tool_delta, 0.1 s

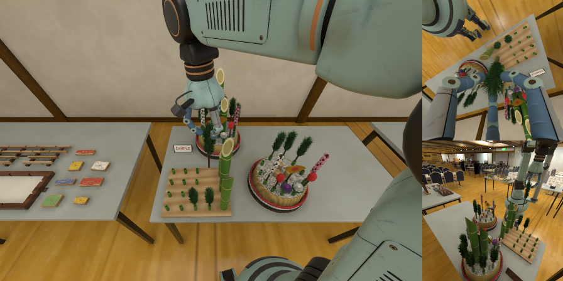R -6 300 317, 11 99 -7, -49 12 86, 31, tips 0 -23 146, 21 12 146, -20 12 146. Base. Camera 817, 0 73 68, 100 0 0

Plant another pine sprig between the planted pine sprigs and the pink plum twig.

R444484489500499500485t500512495i486492494m514491493
